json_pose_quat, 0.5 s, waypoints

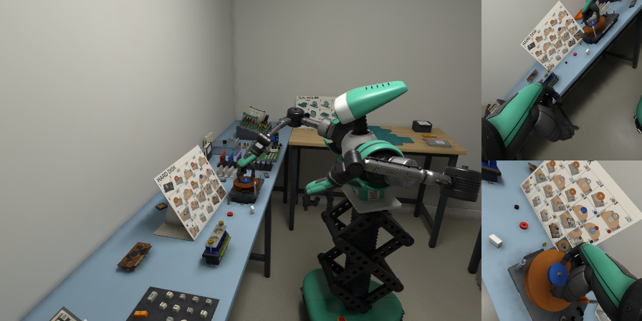R 556 -120 98, 0 0 -100, 97 25 0, 30, tips 15 15 124, 15 77 125, 6 44 66, -10 41 59, -22 41 54. L 332 399 221, -1 0 -100, -86 50 1, 38, tips 15 -10 125, 15 -83 126, 6 -43 74, -10 -40 66, -22 -39 59. Base. Camera 591 1297 762, -1 -93 -37, -100 2 -2
{"right": {"position": [0.556, -0.120, 0.098], "rotation": [0.000, -0.614, -0.790, 0.003], "gripper": 0.030, "thumb": [0.015, 0.015, 0.124], "index": [0.015, 0.077, 0.125], "middle": [0.006, 0.044, 0.066], "ring": [-0.010, 0.041, 0.059], "little": [-0.022, 0.041, 0.054]}, "left": {"position": [0.332, 0.399, 0.221], "rotation": [0.003, 0.498, -0.867, -0.004], "gripper": 0.038, "thumb": [0.015, -0.010, 0.125], "index": [0.015, -0.083, 0.126], "middle": [0.006, -0.043, 0.074], "ring": [-0.010, -0.040, 0.066], "little": [-0.022, -0.039, 0.059]}, "base": [0.000, 0.000, 0.000]}

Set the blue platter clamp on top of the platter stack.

{"right": {"position": [0.556, -0.121, 0.098], "rotation": [0.001, -0.614, -0.790, 0.003], "gripper": 0.031, "thumb": [0.015, 0.014, 0.124], "index": [0.015, 0.078, 0.125], "ring": [-0.010, 0.042, 0.059], "little": [-0.021, 0.040, 0.054]}, "left": {"position": [0.331, 0.399, 0.221], "gripper": 0.039, "index": [0.015, -0.084, 0.126], "middle": [0.006, -0.044, 0.074], "little": [-0.021, -0.039, 0.060]}}
